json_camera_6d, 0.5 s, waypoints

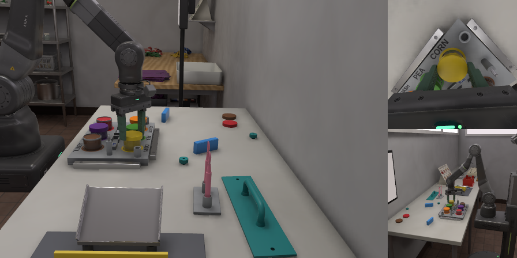R -181 12 962, -4 94 33, -64 23 -73, 58. Base. Camera 1268, 4 -94 -33
{"arm": {"position": [-0.181, 0.012, 0.962], "rotation": [0.765, 0.241, -0.598, -0.643, 0.228, -0.731], "gripper": 0.058}, "base": [0.000, 0.000, 0.000]}

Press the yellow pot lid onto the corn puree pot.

{"arm": {"position": [-0.183, 0.017, 0.963], "rotation": [0.759, 0.251, -0.601, -0.651, 0.254, -0.715], "gripper": 0.055}, "base": [0.000, 0.000, 0.000]}
